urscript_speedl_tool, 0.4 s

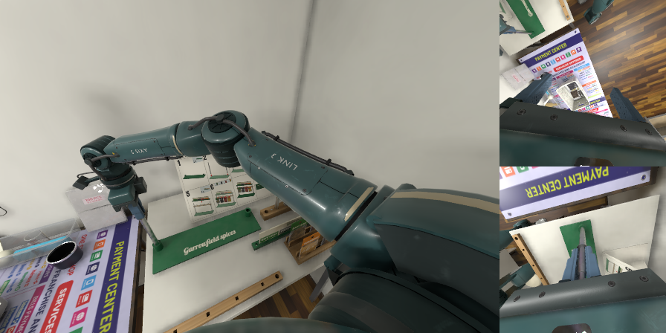R -329 401 326, 0 100 0, -43 1 91, 12. L -437 52 -17, 0 100 -1, -21 -1 -98, 110. Base. Head -35 35. Camera 604, 0 58 81, 100 0 0

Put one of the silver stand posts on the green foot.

speedl(in_tool([0.001, -0.001, 0.013, 0.00, 0.00, 0.00]), a=5) # right
rq_move(177) # right
speedl(in_tool([0.000, 0.000, 0.000, 0.00, 0.00, 0.00]), a=5) # left
rq_move(0) # left
set_base([0.000, 0.000, 0.000])
set_head([0.00, 0.00])
